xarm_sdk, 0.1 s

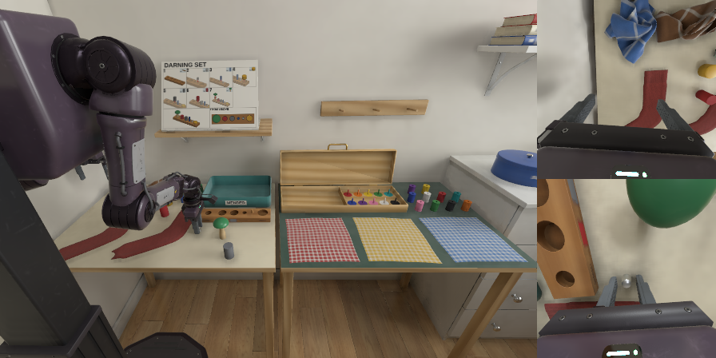R 361 -195 818, 0 -1 -100, -100 0 0, 33. L 507 276 984, 0 0 -100, 0 -100 0, 110. Base. Camera -435 -520 1482, 88 3 -48, 2 -100 -2
right.set_servo_cartesian([361.3, -195.3, 818.0, -180.0, -0.3, -90.1])
right.set_gripper_position(254)
left.set_servo_cartesian([507.2, 276.3, 983.8, -180.0, 0.1, 0.0])
left.set_gripper_position(850)
base.move(0.0, 0.0, 0.0)

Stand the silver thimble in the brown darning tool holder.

right.set_servo_cartesian([361.7, -196.2, 817.8, -179.9, -0.1, -90.1])
right.set_gripper_position(231)
left.set_servo_cartesian([507.3, 276.1, 983.8, -179.9, 0.2, 0.0])
